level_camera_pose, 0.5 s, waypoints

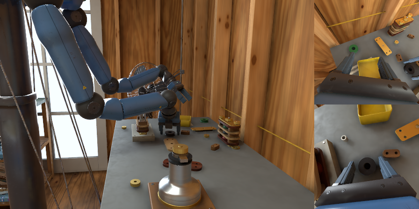R 63 348 1067, 8 82 57, 99 0 -13, 70. L 167 230 1287, 63 69 -35, -50 2 -87, 70. Base. Camera 1227, 0 20 98, 100 0 0
R516587517508582557599500487070 L542557572563569465450502413070 B500500500

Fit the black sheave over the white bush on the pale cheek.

R516587517508582557599500487035
